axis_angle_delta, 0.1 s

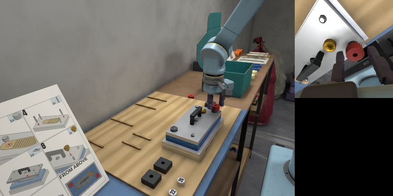R 390 -92 105, 0 0 -100, -53 -85 0, 41. Camera 194 570 432, 54 -74 -40, -82 -57 -5

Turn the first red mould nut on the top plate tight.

position: -1.0 0.3 0.0; rotation: 0.00 0.00 1.00 29.0
